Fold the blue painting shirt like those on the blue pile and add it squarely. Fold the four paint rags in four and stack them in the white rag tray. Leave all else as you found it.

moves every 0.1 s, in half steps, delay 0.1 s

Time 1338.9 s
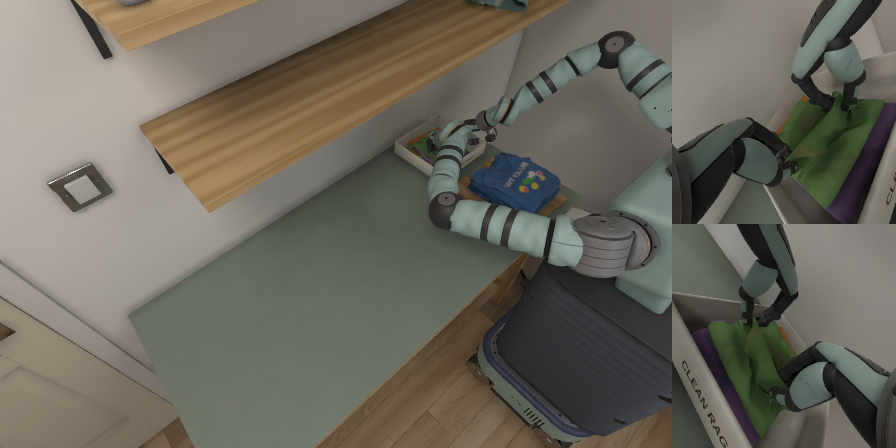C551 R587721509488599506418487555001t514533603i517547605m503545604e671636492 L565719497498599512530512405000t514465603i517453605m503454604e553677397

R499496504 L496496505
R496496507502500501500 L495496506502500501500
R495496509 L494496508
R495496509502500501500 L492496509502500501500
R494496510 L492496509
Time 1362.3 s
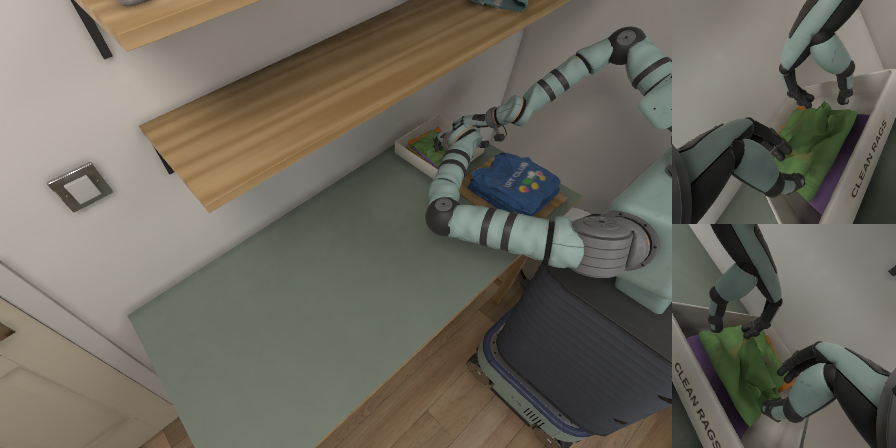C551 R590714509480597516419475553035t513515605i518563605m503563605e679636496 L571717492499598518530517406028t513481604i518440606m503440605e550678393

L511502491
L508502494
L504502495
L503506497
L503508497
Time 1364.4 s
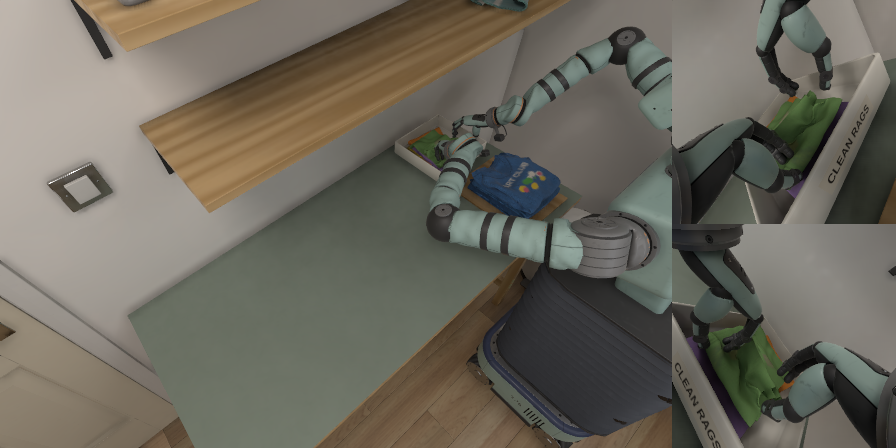C551 R590714509480597516419475553035t513515605i518563605m503563605e679636496 L572724492500598518530517406015t513475604i518448605m503446605e552682393

Lt501493498i500506498m500503499
Lt501488496i500509497m501504498
Lt501490497
hold
Lt500498500i500501500
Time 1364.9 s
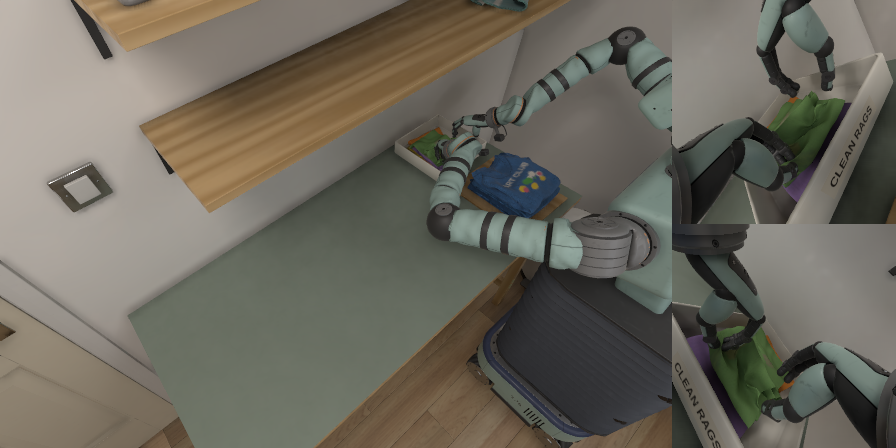C551 R590714509480597516419475553035t513515605i518563605m503563605e679636496 L572724493500598518530517406002t514466602i518454603m504450603e552682393

Lm500500501
Lt500496499i499503499m500501500
Lt500495499i499505499m500502500
L502496501
Lt500494498m500502500
Lt501493498i500506498m500503500
L500496500
hold
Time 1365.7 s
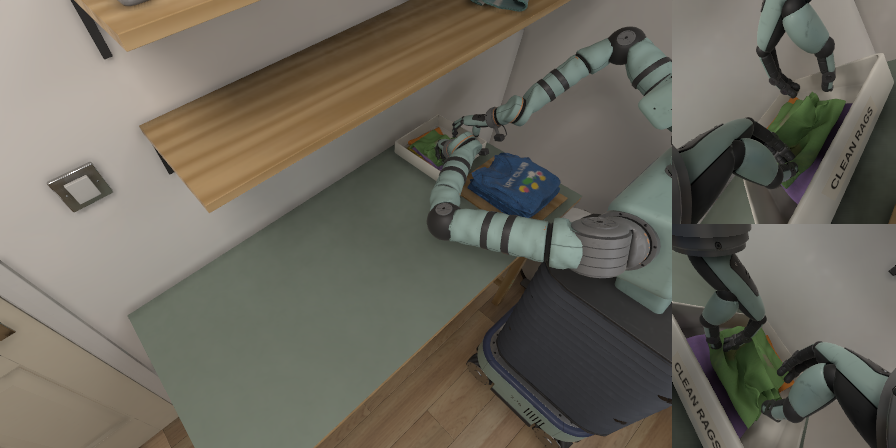C551 R590714509480597516419475553035t513515605i518563605m503563605e679636496 L572724493500598518530517406001t514466603i517454604m504452604e552682394

Lt500492497i500507498m500503499
hold
Lt500491497
Li499507497
hold
Lm500503499
L501494498
L501490498i500508497
L501486498
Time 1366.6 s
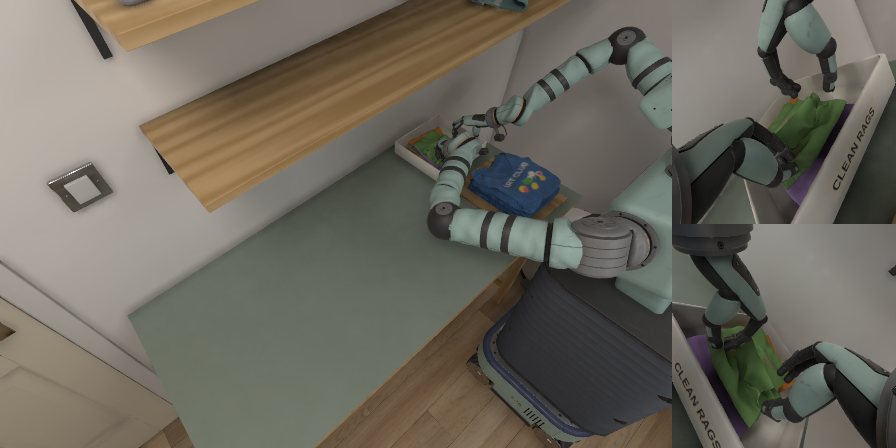C551 R590714509480597516419475553035t513515605i518563605m503563605e679636496 L572723493500598518530517406000t513467603i517455605m504453604e552682394

L501482498
L501480498
L500480497
L498480499500500503500
L496478499497500503500
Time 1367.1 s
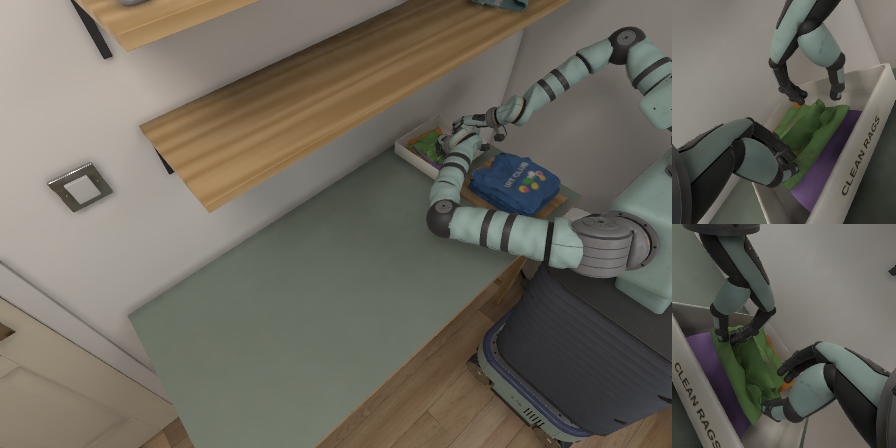C551 R590714509480597516419475553035t513515605i518563605m503563605e679636496 L572719493499598518530517406000t514467603i518455605m504453604e551680394

L496478499497500503500
L496478499497500503500
L494482500497500503500
L494482500
L497486500499500502500
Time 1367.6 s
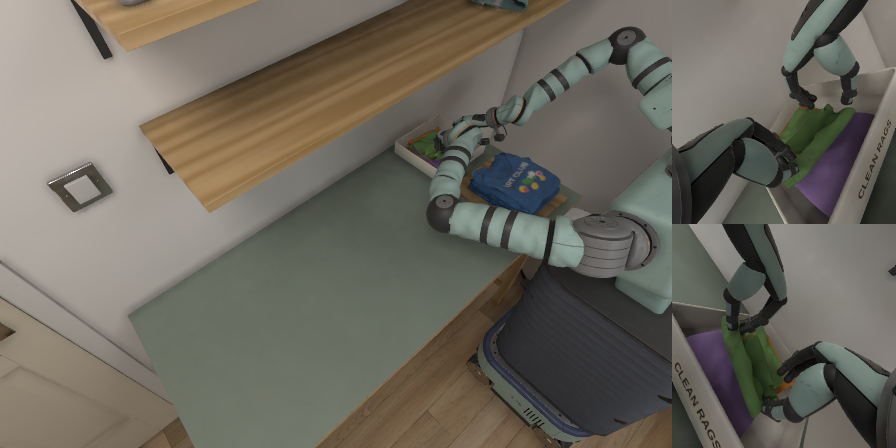C551 R590714509480597516419475553035t513515605i518563605m503563605e679636496 L570714494497599515530516406000t514467603i518455605m504453604e551676395

L498488499
hold
L500496497
hold
hold
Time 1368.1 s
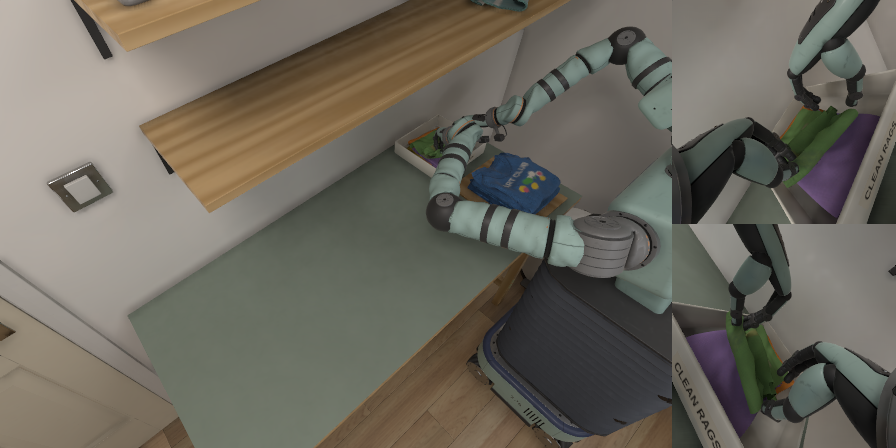C551 R590714509480597516419475553035t513515605i518563605m503563605e679636496 L569713494496599515530515406000t514467603i518455605m504453604e551675395

hold
R501496496t500503500i500497500m500498500
R499498492499500502500t500504500i500498500m500499500
R498500490496498502500t500508499i500496500m501498500e491504498
R497502487494498500500t500501500i500499500m501500500e490502497
R497504487493500502500t500505499i500496499m500498500e493506499
R499506489493500502500t500498500i500500501
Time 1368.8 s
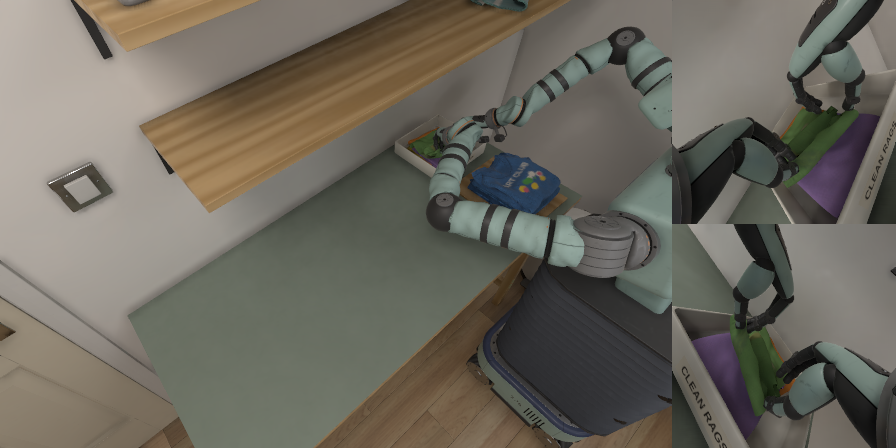C551 R589715506479597513419476553028t513521604i518560605m504562605e678636496 L569713494496599515530515406000t514467603i518455605m504453604e551675395

R501508493494500500500i500501500
R501510496494500500500
R500512497
R501514498
R501516498
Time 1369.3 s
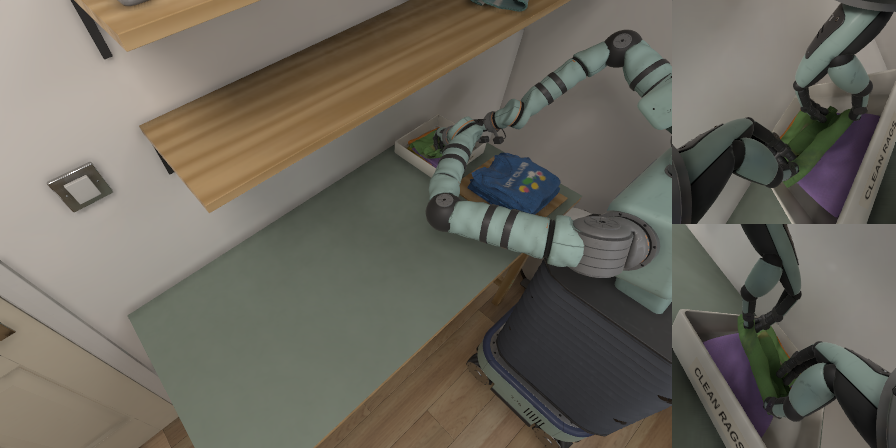C551 R589719505479597508419478555028t513519604i518560605m503560605e678639497 L569713494496599515530515406000t514467603i518455605m504453604e551675395

R503516497
R503514497
R501508498
hold
R503498500 L501496498
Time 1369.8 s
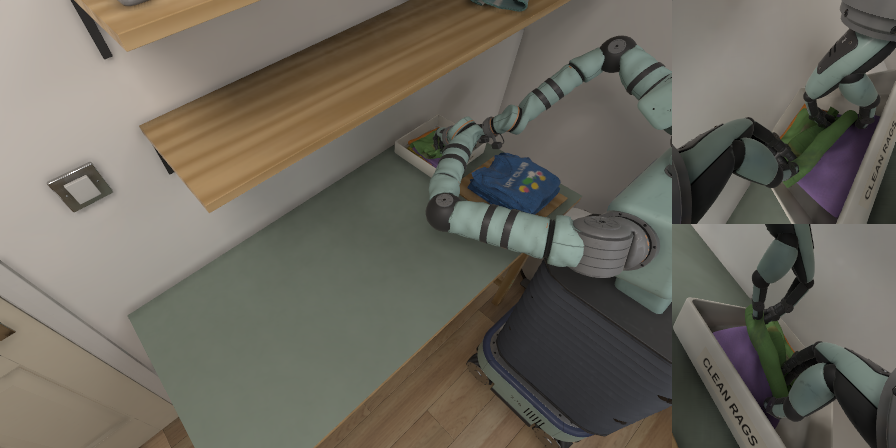C551 R589723505479597508419478555028t513519604i518560605m503560605e677642498 L569713494496599515530515406000t514467603i518455605m504453604e551675395

hold
R501498498
Rt500502500i500498500m500498500
R500496500t500504500i500496500m500496500
R497496500m500496500
R497498500t500503500i500496500m500496500
R497498500t500503500i500496500m500496500
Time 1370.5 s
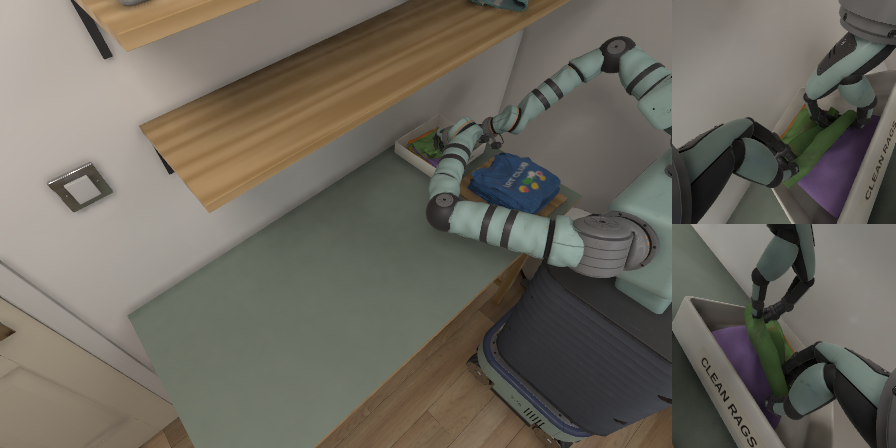C551 R588723506479597508419478555022t513523604i518557605m503556605e677643498 L569713494496599515530515406000t514467603i518455605m504453604e551675395

R496498502t500503500i500496500m500496500
R496496502t500503500i500496500m500496500
R499496502t500503500i500496500m500496500
R499498502t500503500i500496500m500496500
Rt500504500i500495500m500496500
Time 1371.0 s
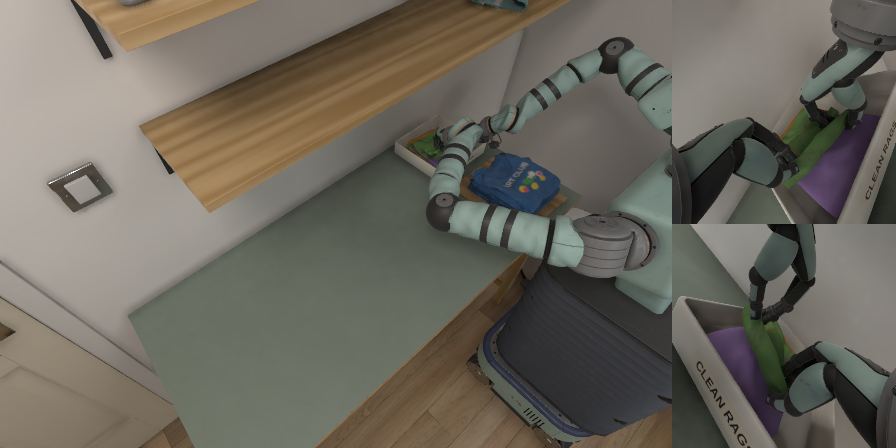C551 R587723506479597508419478555012t513526604i518551605m503550605e676643497 L569713494496599515530515406000t514467603i518455605m504453604e551675395

Ri500495500m500496500
R501496498t500504500i500495500m500496500
Rt499504500i500495500m500496500
Rt499504500i500494499m500496500
Rt500505500i500494499m500496500
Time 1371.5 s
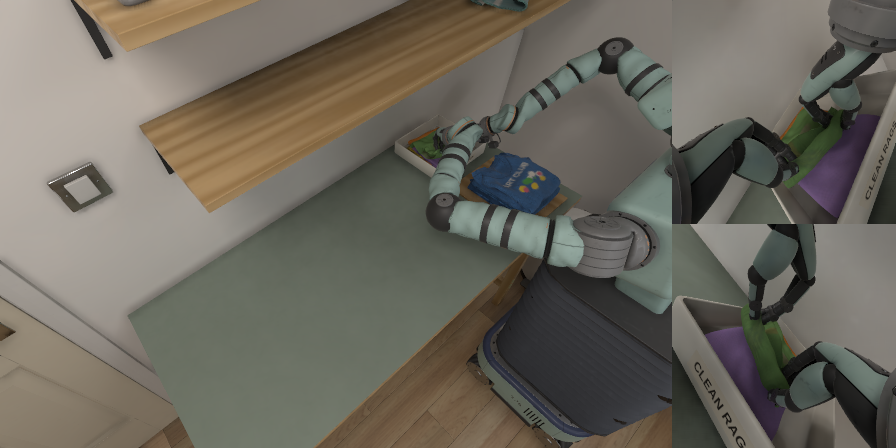C551 R587723507479597508419478555002t513530605i518545606m503545605e676643497 L569713494496599515530515406000t514467603i518455605m504453604e551675395

Rt500506499i500494498m500495500
Rt500502499i500494498m500494500
Rt500507498i499496499m500498499
Rt501514496i499493497m501497497
Rt501519494i498490496m501496496
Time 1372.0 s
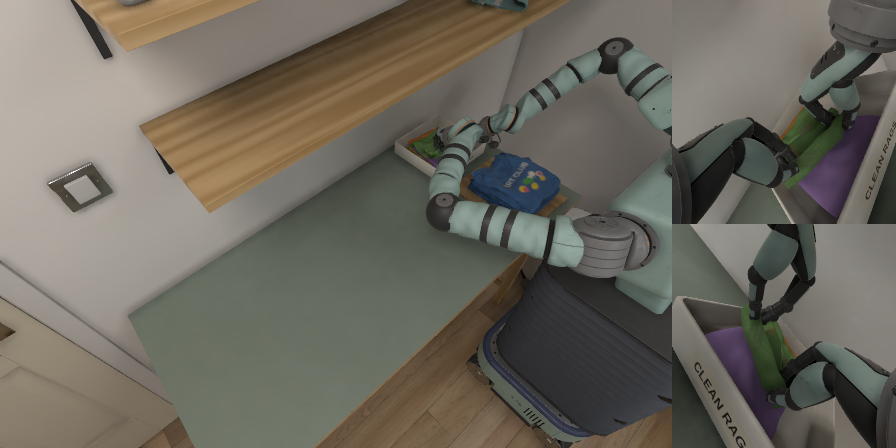C551 R587723507479597508419478555001t513529606i518543606m503542606e676643497 L569713494496599515530515406000t514467603i518455605m504453604e551675395

Rt501519494i498489496
hold
hold
Ri500488495m500494497
R501496498
R501494498 L501496498
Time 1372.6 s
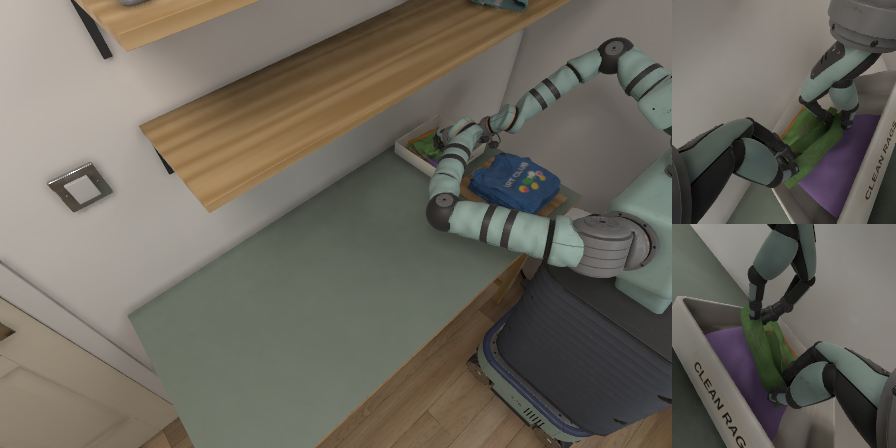C551 R587723507479597508419478555001t512530606i517544606m503543606e676643497 L569713494496599515530515406000t514467603i518455605m504453604e551675395

R501490498t502518493 L500494500
R501484498 L500494500502500501500
R503480500 L500492500
R502480501 L500492500
R500478500 L499492502502500501500
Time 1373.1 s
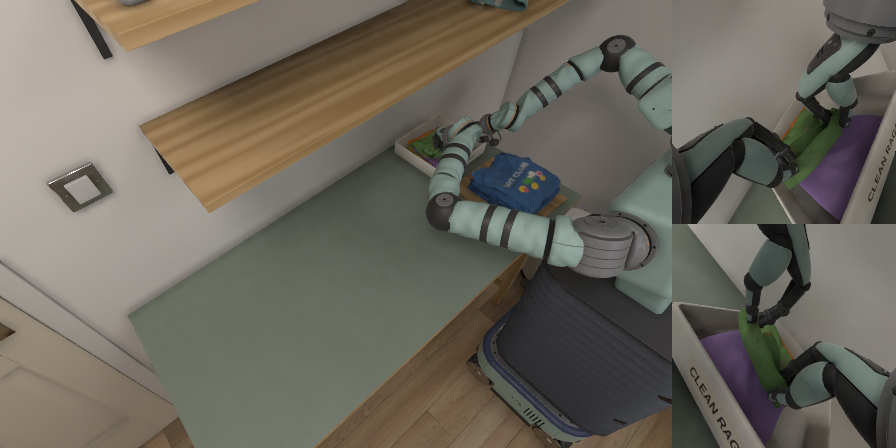C551 R587720507479597508419478555001t513530605i518544606m502544606e676640497 L569712494496599516529516406000t514467603i518455605m504453604e551675395

R502478501501500498500e492482491 L497492500
R500478503e489478488 L497492500
R499476504503500497500e489480488 L498492499502500501500
R499478504501500496500 L500492500
R500478506501500496500 L499490502502500501500
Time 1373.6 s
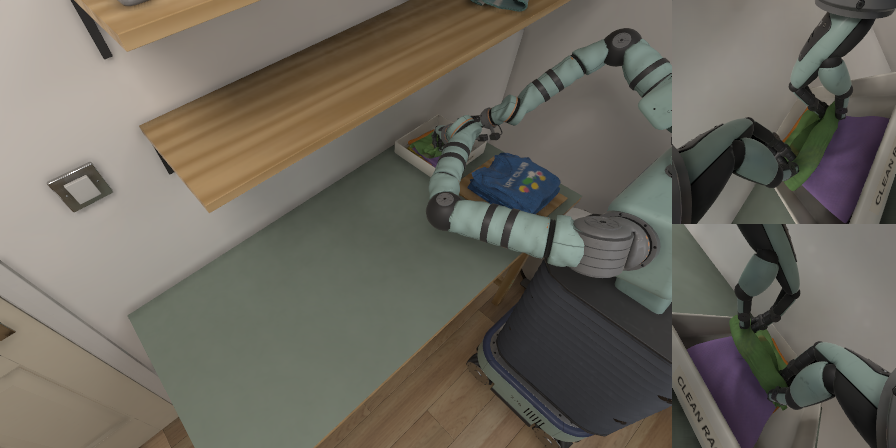C551 R586715508480598509419479554001t513530605i518544606m502544606e675634494 L568711495495598517529517406000t514467603i518455605m504453604e551674395

R501480508 L499492502
R499480507503500497500 L497492500502500501500
R499482507 L498494499
R500488506501502498500 L501494498
R502490501500502497500 L501494498
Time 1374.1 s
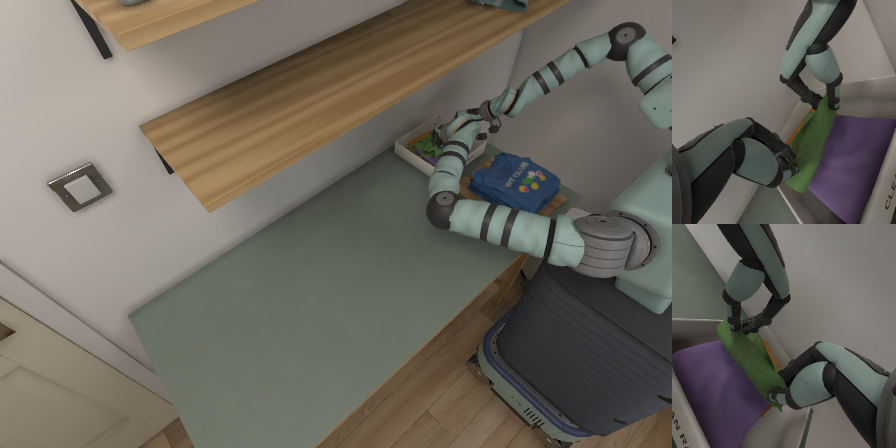C551 R586710511483598511418480554001t513530605i518544606m502544606e674630492 L567710495494598517529518406000t514467603i518455605m504453604e551674395

hold
R503496500 L501496498
R503498500
hold
hold
R500492500502500501500 L499492502502500501500
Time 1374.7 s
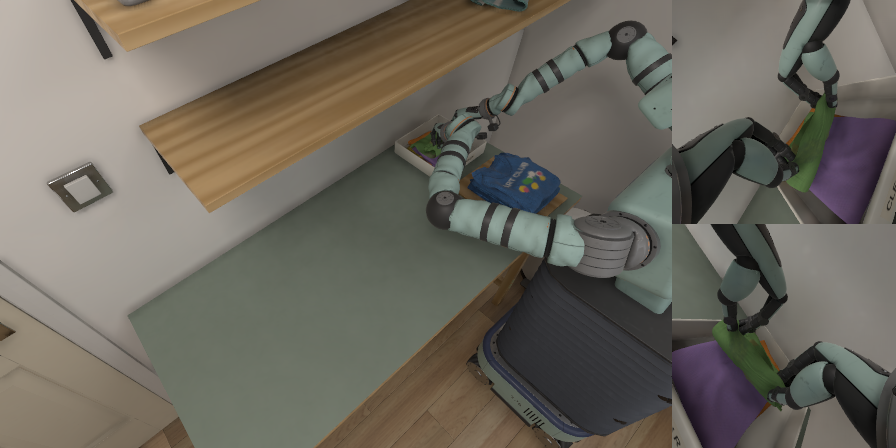C551 R586710511484598510418481555001t513530605i518544606m503544606e674629491 L567710496494598517529518406000t514467603i518455605m504453604e551674396

R499486504503500503500 L496486505503500503500
R495480509505500504500 L496480507505500504500
R494476510505500504500 L494474510506500505500
R494470513506500505500 L491470514506500505500
R493466515506500505500 L491468514506500505500e504484511
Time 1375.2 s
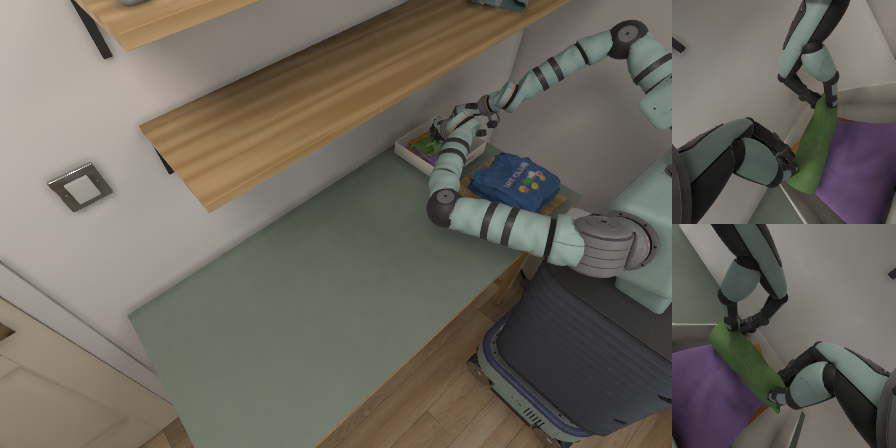C551 R584706513482597514419477554001t513530605i518544606m503544606e674628491 L565705498491597521529523407000t514467603i518455605m504453605e551672397

R493466515506500505500 L491466514506500505500
R491466514509500505500 L490466512506500505500
R491466514509500505500 L490466512508500506500
R493466512508500506500e495492493 L490466512508500506500
R493466512508500506500e497494495 L493466512508500506500
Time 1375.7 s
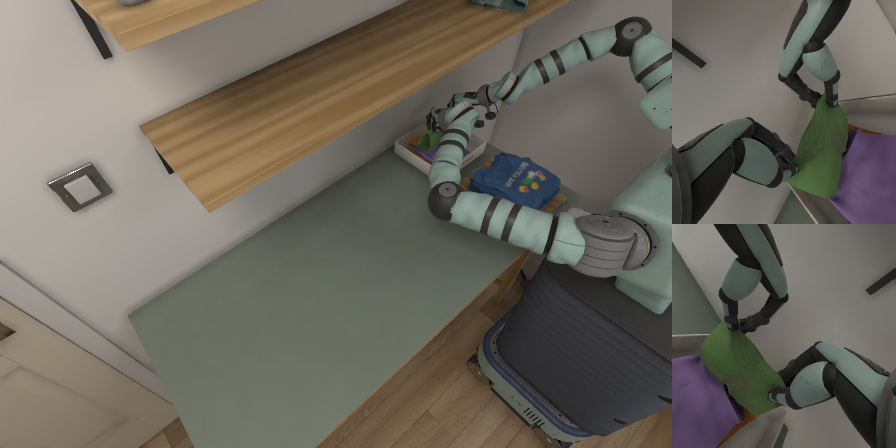C551 R581697518477595520420470552001t513530605i518544606m503544606e675626490 L562697503486595527527530408000t514467603i518455605m504453605e552668398

R493464512506500505500 L493464512508500506500
R494466513506500505500 L493464512506500505500
R494464513508500506500 L493464512507500504500
R493464512508500506500 L491464511509500505500
R492464509508500506500 L492464509508500506500
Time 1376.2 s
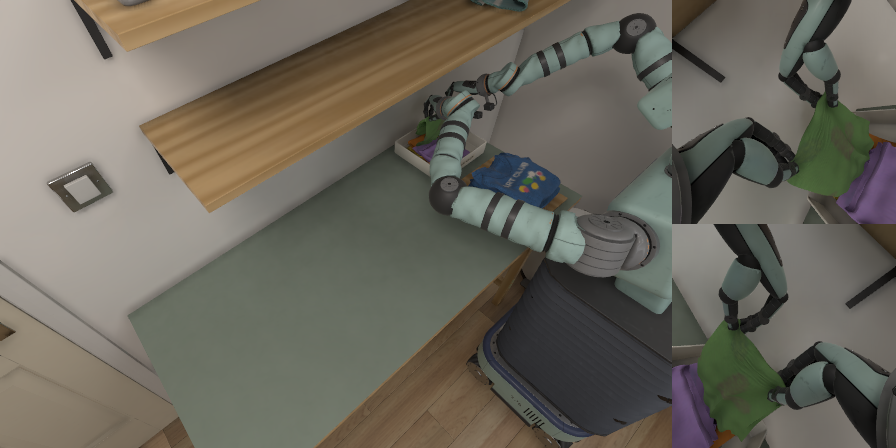C551 R578688522472592526422462550001t513530605i518544606m502544606e676624490 L559688507482593533526537411000t514467603i518455605m504453605e552665400

R494466508506500505500 L494468508506500505500
R495470509506500505500 L495472509506500505500
R498478506506500502500 L496476507505500504500
R499484504504500501500 L497482503503500503500
R500488500 L500488500
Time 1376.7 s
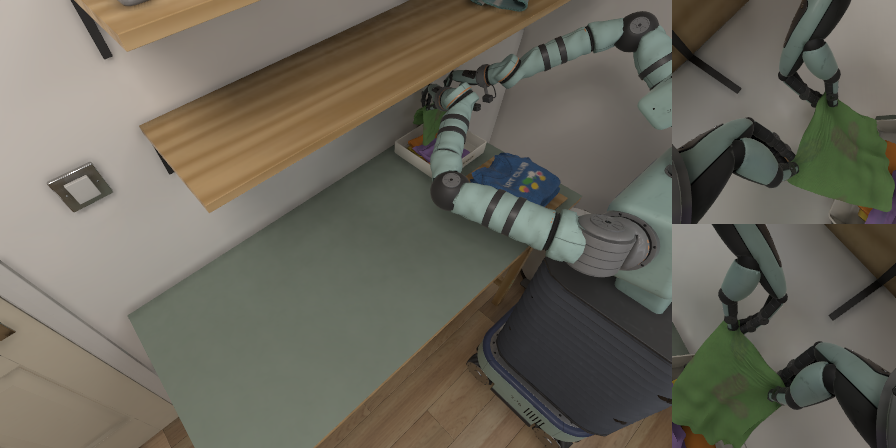C551 R576681525469590531423457547001t513530605i518544606m502544606e676623489 L557681510478590538524542413000t514467603i518455605m504453605e553663401

hold
hold
hold
hold
hold
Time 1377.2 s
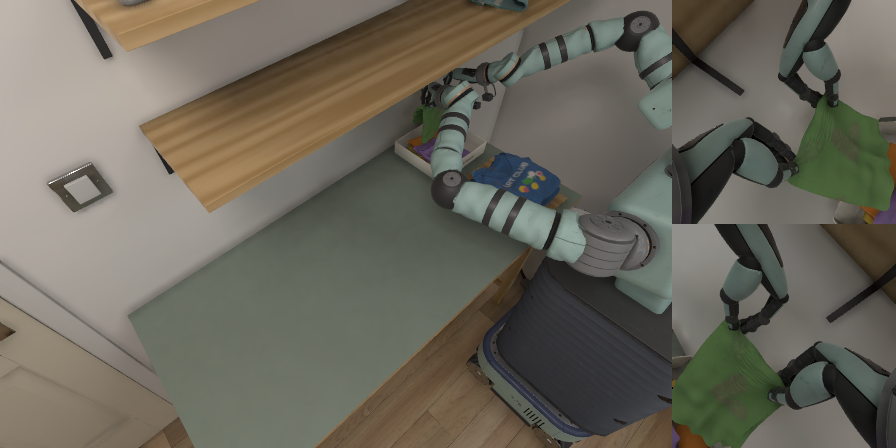C551 R576680525468589532424456547001t513530605i518544606m502544606e676623489 L557680510477590538524543413000t514467603i518455605m504453605e553663401

hold
hold
hold
hold
hold
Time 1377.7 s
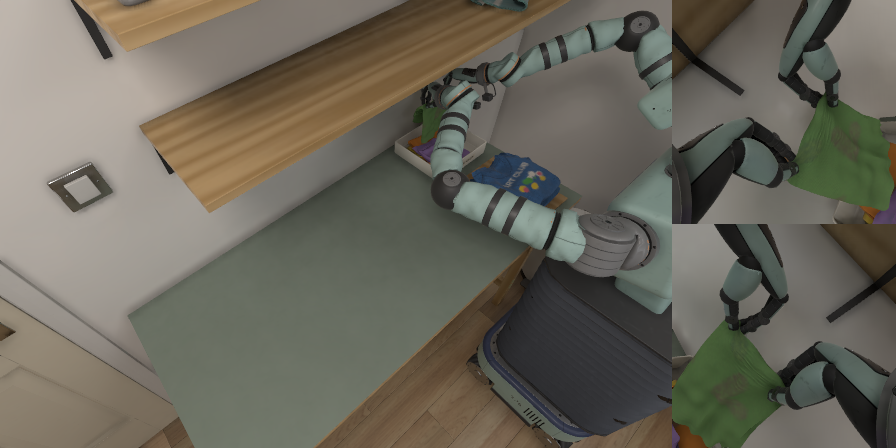C551 R576680525468589532424456547001t513530605i518544606m502544606e676623489 L557680510477590538524543413000t514467603i518455605m504453605e553663401

hold
hold
hold
hold
hold
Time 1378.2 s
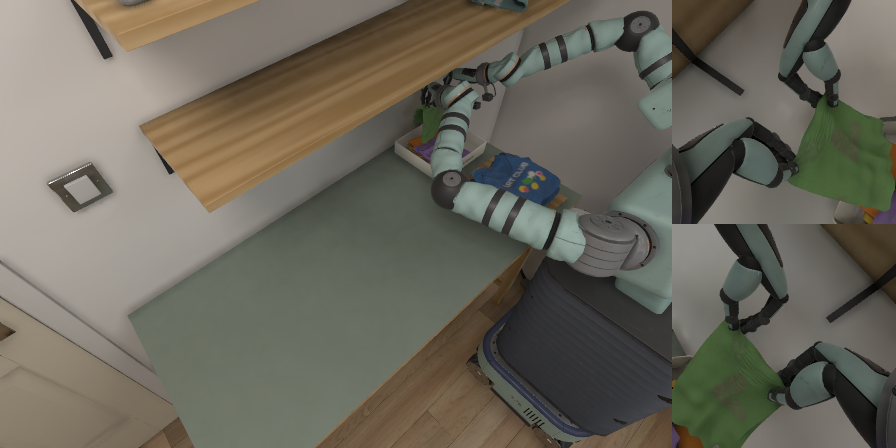C551 R576680525468589532424456547001t513530605i518544606m502544606e676623489 L557680510477590538524543413000t514467603i518455605m504453605e553663401

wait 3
R500500500 L500498500
R499504502 L497498503
R497506503 L495498506
R498508506 L494500508
R498510506 L492502509
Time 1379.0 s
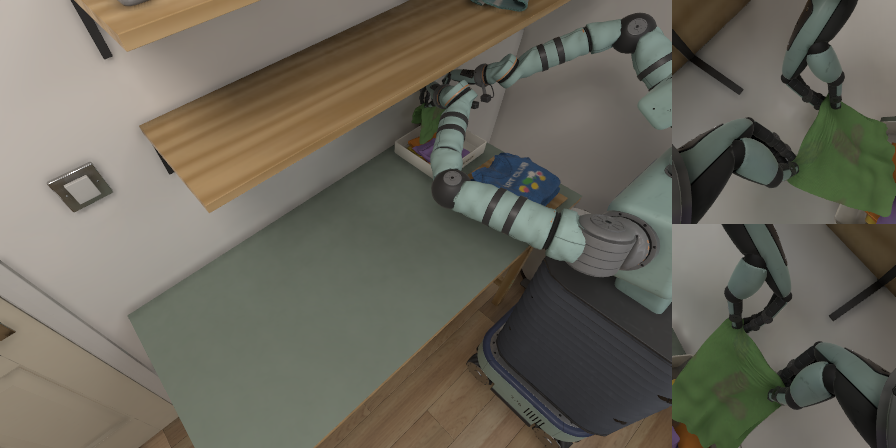C551 R575682526468589532423456547001t513530605i518544606m502544606e675625490 L555680511477590538524543413000t514467603i518455605m504453605e554663403

R495512506 L491500511
R495514506 L491500511
R495512506e482518500 L493500512
R496512507e481514497 L493500512
R498510506 L494500508
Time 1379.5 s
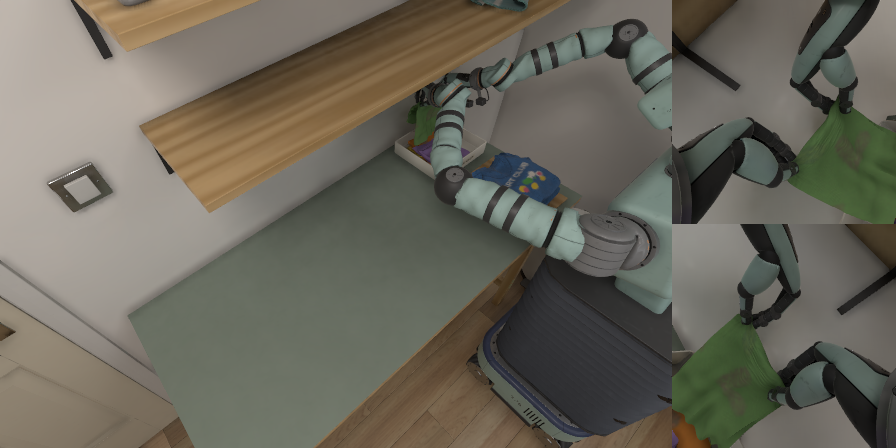C551 R573686529468589531424456547001t513530605i518544606m502544606e672628490 L552682515477590538524543413000t514467603i518455605m504453605e556663405

R497506503 L496500505
R499506502 L497500503
L499496502
hold
hold
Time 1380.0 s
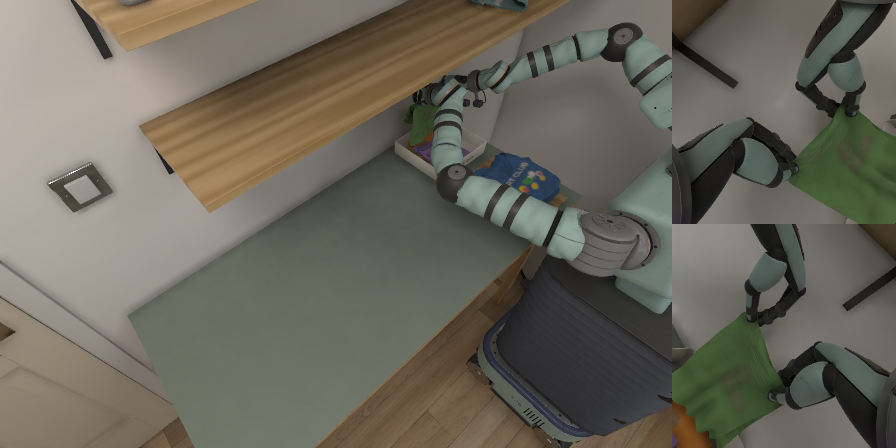C551 R572688530468589532424456547001t513531605i518544606m502544606e671630490 L551682517477590538524543413000t514467603i518455605m504453605e557663406

L501496496
hold
hold
hold
hold
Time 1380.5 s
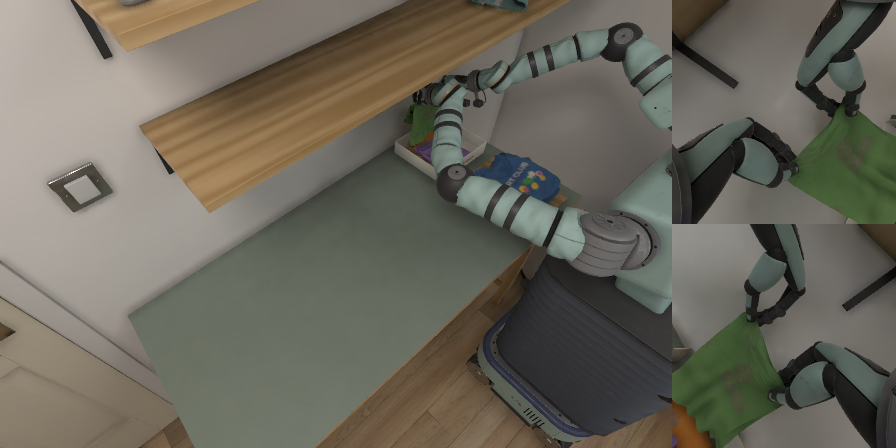C551 R572688530468589532424456547001t513531605i518544606m502544606e671630490 L551682517477590538524543413000t514467603i518455605m504453605e557663406

hold
hold
hold
R504498495 L504498495
R504502495 L506500492
R507504495 L507504488
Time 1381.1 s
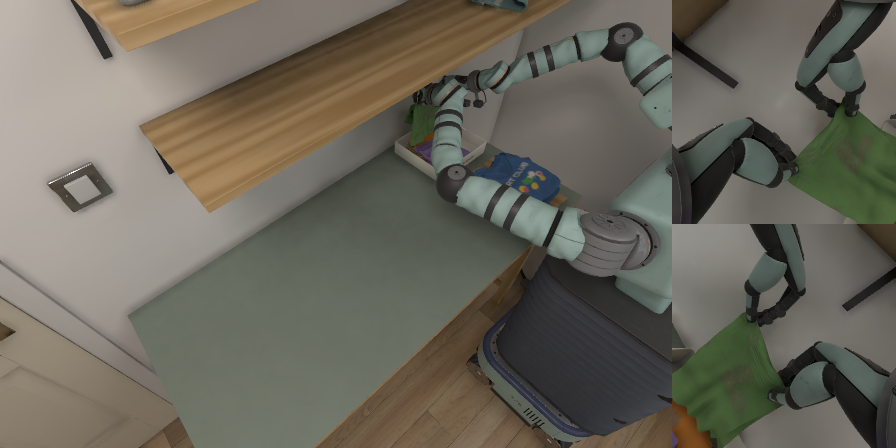C551 R572689529468589532424456547001t513531605i518544606m502544606e671630490 L552682516477590538524543413000t514467603i518455605m504453605e557663406

R508504494 L509508486
R506508492497500500500 L510510485
R506510492 L510510485498500499500
R508510491 L510512485
R508510491 L510514485498500499500
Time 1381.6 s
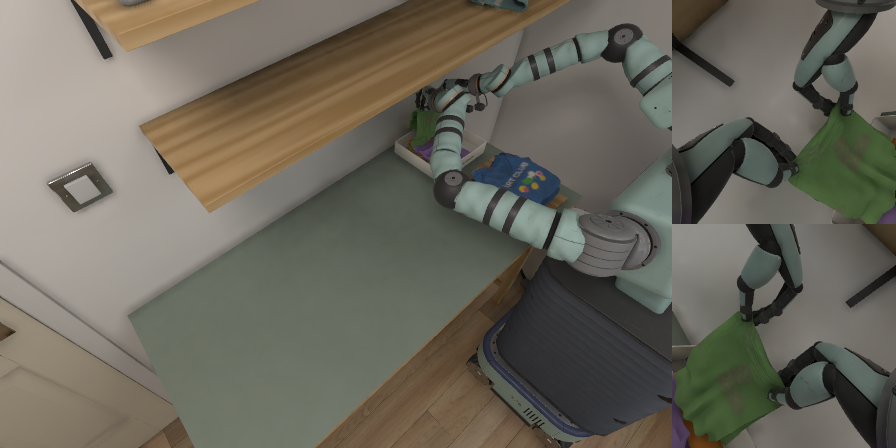C551 R573691528468590531424457548001t513531605i518544606m502544606e672631492 L554686513478590538524542413000t514467603i518455605m504453605e555666403

R506510492498500499500 L509514486
R508508494 L509512489
R506508492 L509514489498500499500
R505508494498500499500 L509516489e498504499
R505510494 L506514492498500499500
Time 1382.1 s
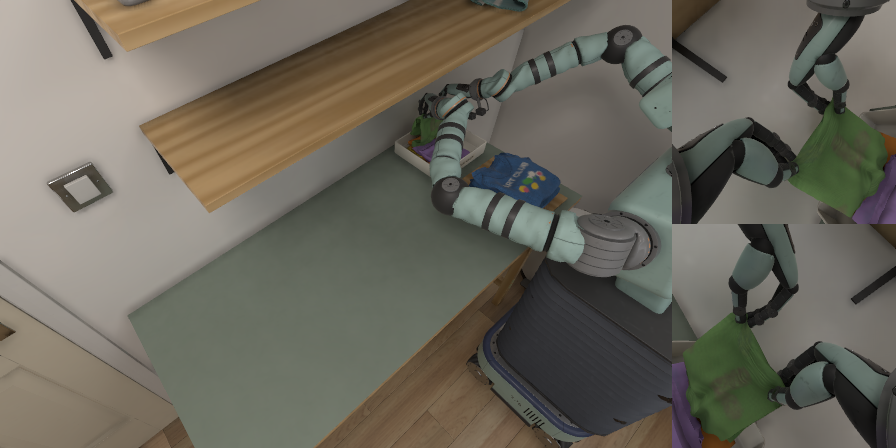C551 R574695526469590529423458548001t513531605i518544606m502544606e673633492 L556691510478591537524541412000t514467603i518455605m504453605e554668401

R505508494 L506512492
R505504494 L505508494498500499500
R504502495 L504506495
hold
R503498497 L503498497
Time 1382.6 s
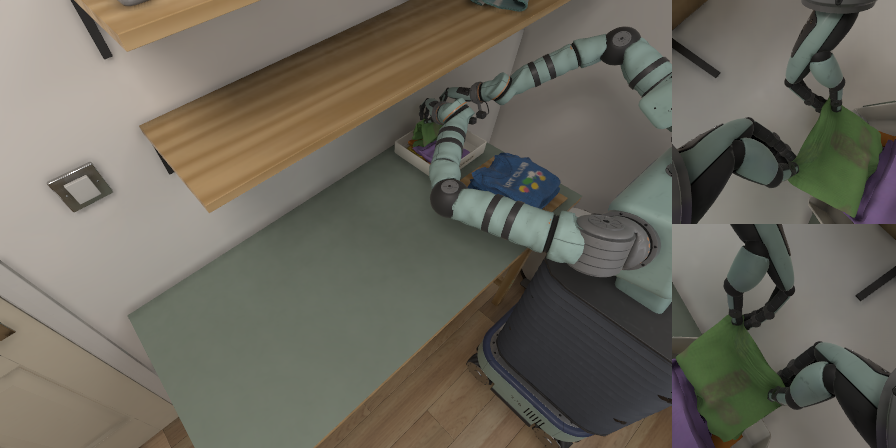C551 R575697526469591529423458548001t513530605i518544606m502544606e673634493 L557694509479591536525540412000t514467603i518455605m504453605e554670401

hold
hold
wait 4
R502498501498500499500 L500500500
R502502501 L499502502
R499506502 L497506503
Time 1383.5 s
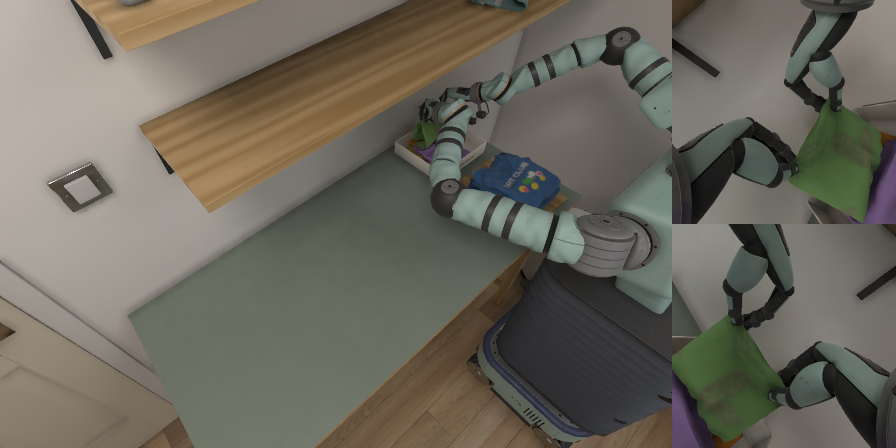C551 R575697526470591529423459549001t513530605i518544606m502544606e673634493 L557695510479591536525540412000t514467603i518455605m504453605e554670401

R499510502498500499500 L497508503498500499500
R500510500 L499510502
R503510497498500499500 L500510500498500499500
R505510494498500499500 L503510497
R508510491498500499500 L505510494498500499500
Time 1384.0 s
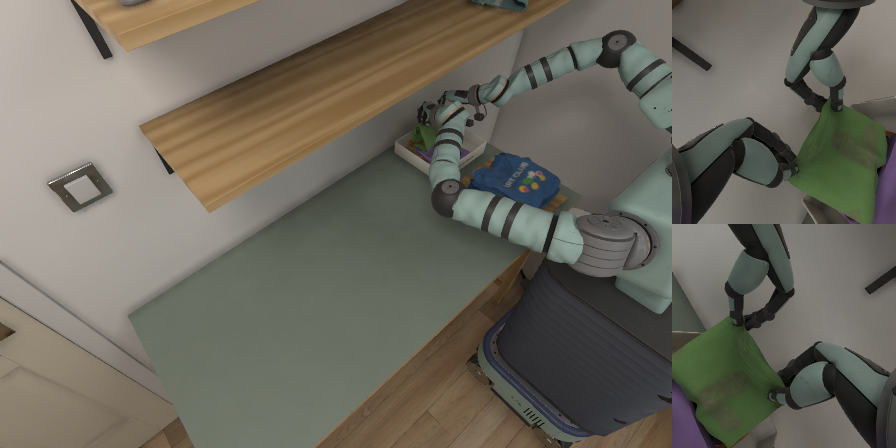C551 R575701526471592527422461549001t513530605i518544606m502544606e672636493 L556698510481592534525539411000t514467603i518455605m504453605e555671402

R510510488498500499500 L508510491
R510508488498500499500 L509508486498500499500
R510508488498500499500 L509508486
R512508486498500499500e498500499 L509510486497500500500
R512508486498500499500 L510510488496500499500
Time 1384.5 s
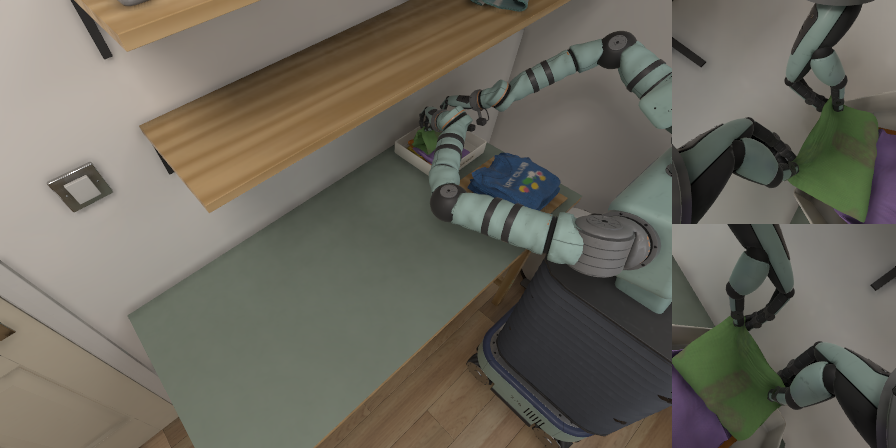C551 R577705523472593526422463550001t513530605i518544606m502544606e673637494 L558702508481593533526537411000t514467603i518455605m504453605e554673400

R509508489498500499500 L510508488
R509510489 L509508489498500499500
R509510489498500499500 L507510488
R509508489 L509510489
R509508489498500499500 L509510489498500499500
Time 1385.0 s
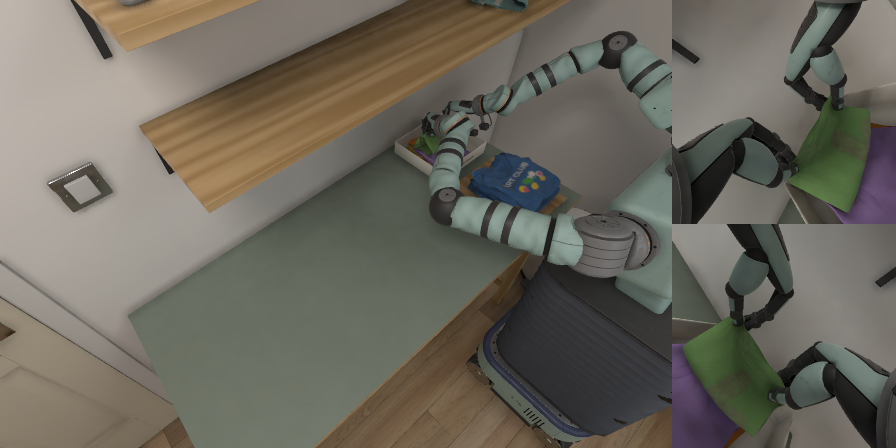C551 R579708520473593525421464550001t513530605i518544606m502544606e674638495 L560706505482593531526535410000t514467603i518455605m504453605e553675398

R509508489 L508508491
R508508491 L508506491
R506506492 L506504492
R505502494 L504502493
hold
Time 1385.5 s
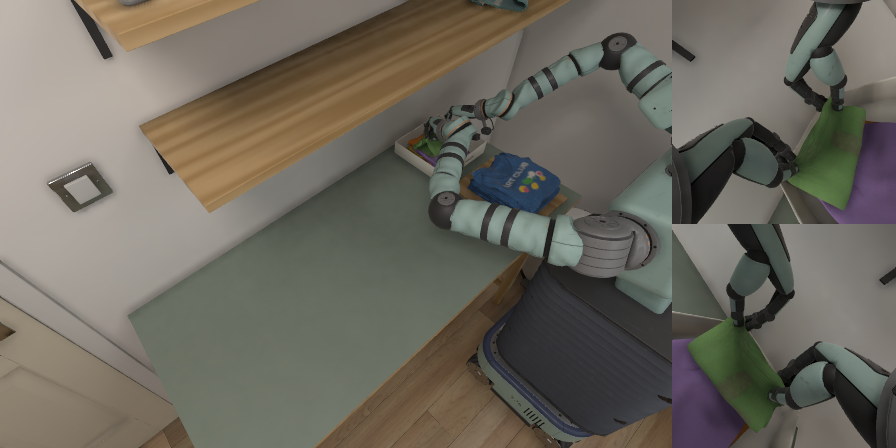C551 R581710518474593524421465550001t513530605i518544606m502544606e675639496 L562708503483594531526535410000t514467603i518455605m504453605e553677397

hold
L501498498
hold
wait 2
R504500495 L504498495
R505502494498500499500 L505502494498500499500
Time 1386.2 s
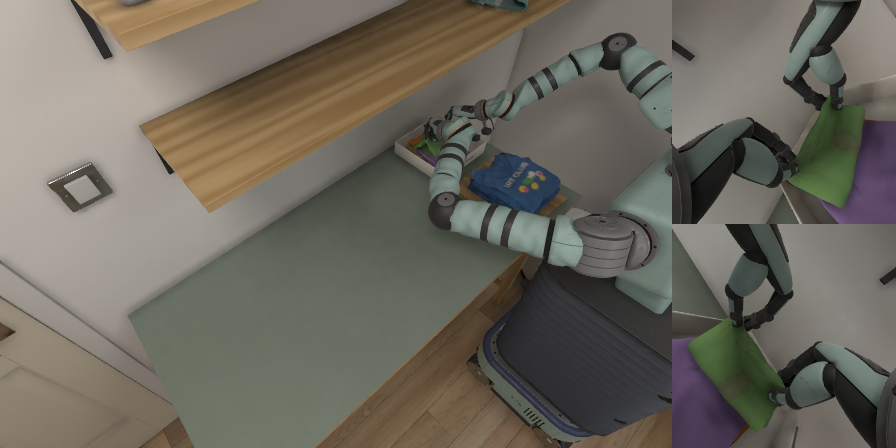C551 R581711518474593524421465550001t513530605i518544606m502544606e675639496 L562708503483594531526534410000t514467603i518455605m504453605e553677397

R506506492 L506504492
R509508489498500499500 L508506491
R510510488 L507510488498500499500
R510510485498500499500 L509512486
R510510485 L510512488498500499500
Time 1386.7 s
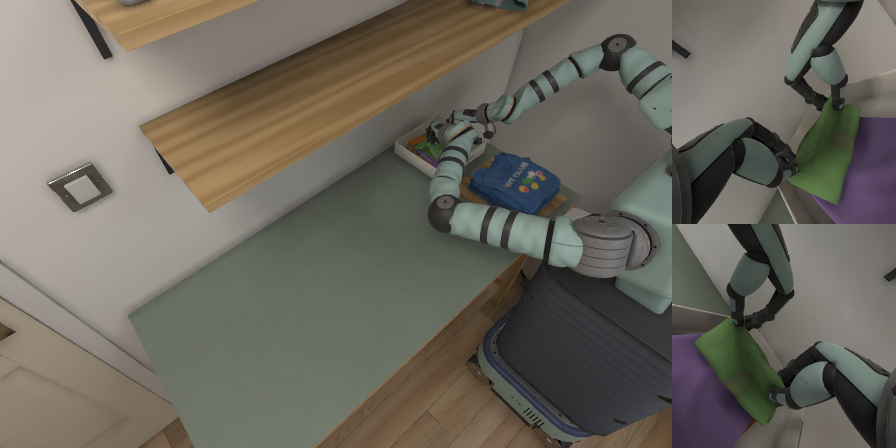C551 R583714516475594523421467551001t513530605i518544606m502544606e676640497 L564712501484594529527533409000t514467603i518455605m504453604e552679396

R512512486498500499500 L510512488498500499500
R512512486497500497500 L509510486497500497500t500490496
R512512486 L509510486e498500499
R510512485497500497500 L510512488497500497500
R509510486496500499500 L510512488497500497500
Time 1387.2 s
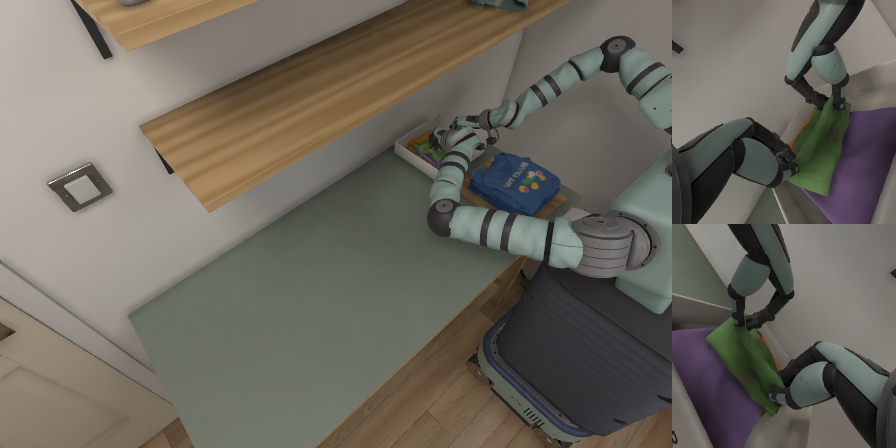C551 R586718512477595521420469552001t513530605i518544606m503544606e677642497 L566716498486595527528530409000t514467603i518455605m504453604e552680394

R510510488496500499500e496504499 L509512486497500497500
R512512486497500497500 L510512488497500497500
R512510486 L510510488
R509508489498500499500 L509508489497502497500
R506504492497500497500 L506506492
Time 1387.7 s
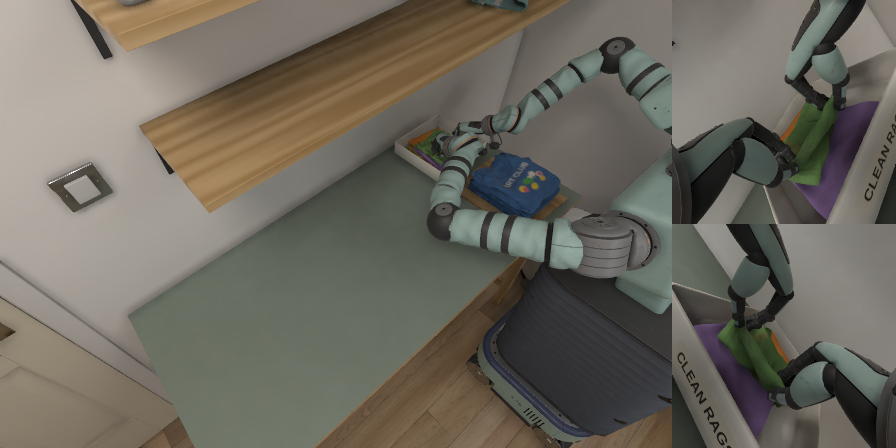C551 R588721509478596518420472552001t513530605i518544606m503543606e677643498 L568719495488596525528527408000t514467603i518455605m504453604e552682393

R506504492 L505502494
L502500494
R503498497
L501496498
hold
Rt501518494
Rt501511496i499494498m501499499 Lt500496498i499503498m500499499
Rt500499499i500506500m501509500 Lt499505500i500493500m500493500
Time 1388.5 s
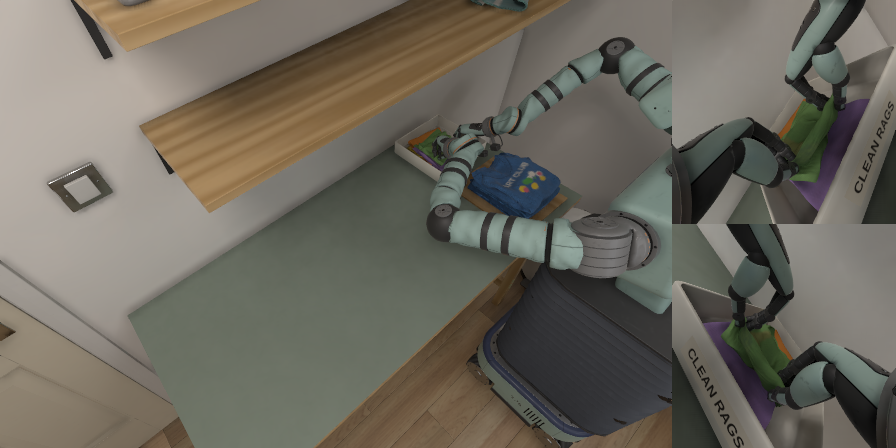C551 R589722508479596517419473553001t513530605i518544606m503544606e677643498 L569720494489596525528527408000t514467603i518455605m504453604e552682393

Rt500490499i500514499m501512499 Lt499512501i500487501m500489501
Rt500488500i500517500m500514500 Lt499514502i500487501
Rt500489500i500513499m500510500
Rt500495500i500505500 Lt500504500i500497500
Rm500502500 Lt500501500
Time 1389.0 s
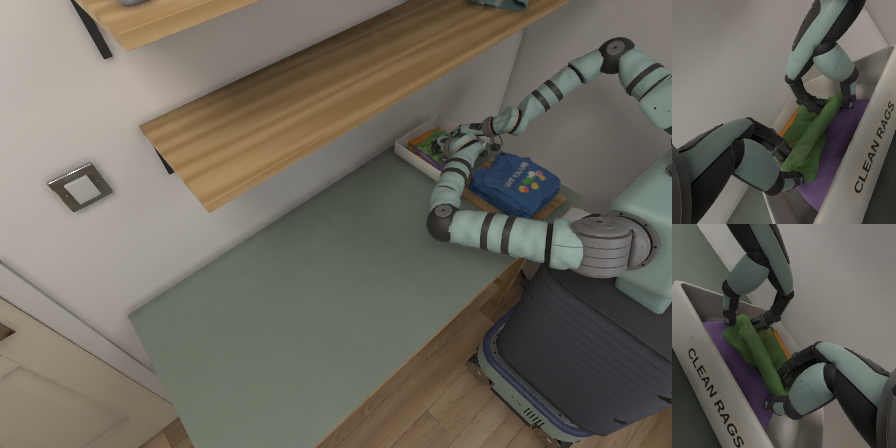C551 R589722508479596517419473553028t513519605i518560605m503559605e677643498 L569720494489596525528527408025t512480605i518442605m504442605e552682393

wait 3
R503496497 L503496497
R507496495 L502496494
R507496495 L504496493
R507496495 L502496494
R507496495 L502496494
